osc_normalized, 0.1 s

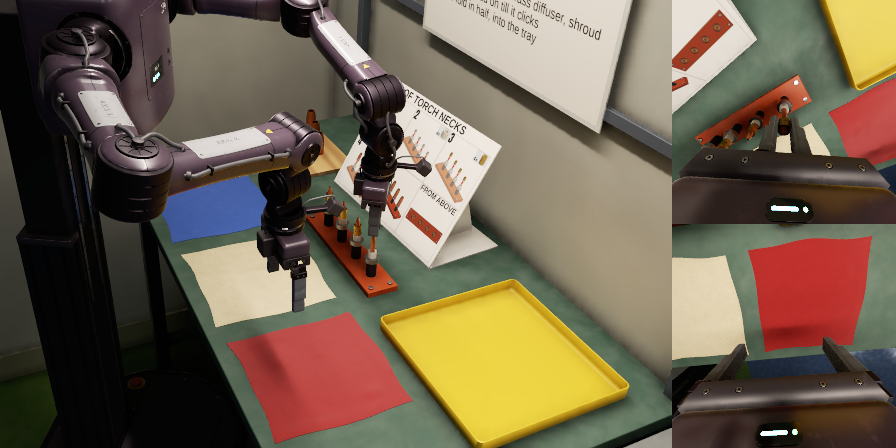R 400 -244 161, 0 0 -100, 49 -87 0, 110. L 547 2 133, 0 0 -100, -10 -100 0, 16. Base. Camera 550 -1287 970, -5 84 -54, 100 8 3

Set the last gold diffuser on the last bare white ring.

[0.000, 0.000, 0.000, 0.000, 0.000, 0.000, -1.00, 0.000, 0.004, -0.013, 0.000, 0.000, 0.000, 0.75, 0.000, 0.000, 0.000]
